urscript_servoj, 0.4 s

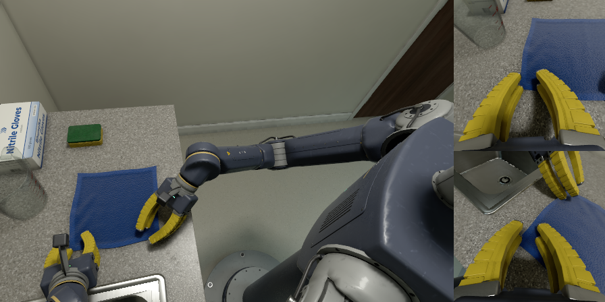R joints 34 2 -58 109 -155 83 -39, 413 252 933, 1 80 -60, 100 -1 0, 26. L joints -5 64 -7 124 -139 51 -5, 522 386 932, 69 -35 -63, -46 -89 0, 27. Camera 194 360 1662, 27 -51 -82, -76 -63 15
servoj([0.5965, 0.0330, -1.0142, 1.9013, -2.7055, 1.4531, -0.6739]) # right
rq_move(196) # right
servoj([-0.0851, 1.1116, -0.1299, 2.1598, -2.4249, 0.8988, -0.0848]) # left
rq_move(193) # left

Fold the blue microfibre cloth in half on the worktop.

servoj([0.5953, 0.0304, -1.0152, 1.8915, -2.7014, 1.4511, -0.6755]) # right
rq_move(218) # right
servoj([-0.0912, 1.1012, -0.1347, 2.1499, -2.4279, 0.8859, -0.0920]) # left
rq_move(215) # left
